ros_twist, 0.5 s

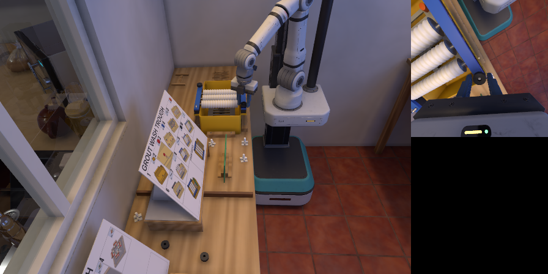R 306 -251 168, 0 -1 -100, 42 91 -1, 35. Base. Camera 1406 -283 964, -73 -11 -67, -8 99 -8

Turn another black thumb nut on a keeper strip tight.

twist: {linear: {x: 0.000, y: 0.001, z: -0.001}, angular: {x: 0.01, y: 0.03, z: 2.09}}
gripper: {position: 0.035}
cmd_vel: {linear: {x: 0.000, y: 0.000}, angular: {z: 0.000}}
